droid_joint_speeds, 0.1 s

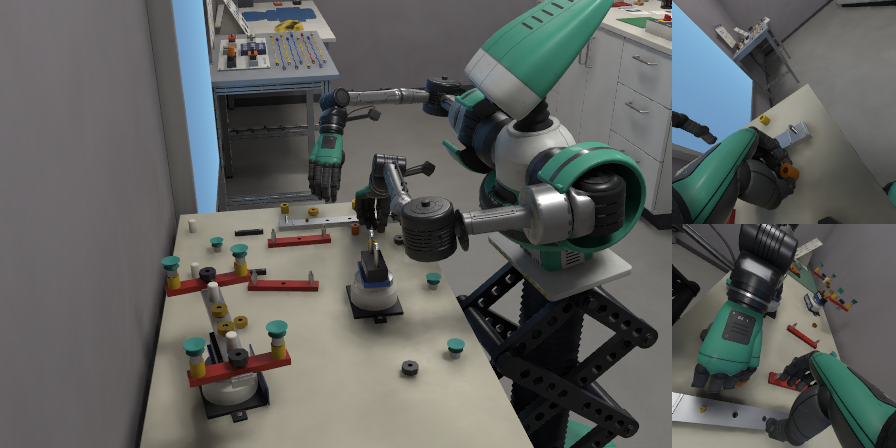R joints 114 101 -96 120 118 -71 -47, 389 -335 100, 0 0 -100, 44 90 0, 53, tips 15 13 125, 21 81 126, 4 81 125, -12 81 122, -28 83 109. L joints 93 -8 -92 94 73 -53 15, 290 -278 20, 0 0 -100, 0 100 0, 8, tips 15 -34 124, 21 -62 125, 4 -52 124, -12 -53 122, -28 -55 109. Torso joints 197. Base. Camera 788 1196 786, -23 -87 -44, -96 27 -3

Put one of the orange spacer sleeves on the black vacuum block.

[0.00, 0.00, 0.00, 0.00, 0.00, 0.00, 0.00, 0.44, 0.000, 0.000, 0.000, 0.000, 0.000, 0.000, 0.000, 0.000, 0.000, 0.000, 0.000, 0.000, 0.000, 0.000, 0.000, 0.00, 0.00, 0.00, 0.00, 0.00, 0.00, 0.00, 1.00, 0.000, 0.000, 0.000, 0.000, 0.000, 0.000, 0.000, 0.000, 0.000, 0.000, 0.000, 0.000, 0.000, 0.000, 0.000, 0.000, 0.000, 0.000, 0.00]
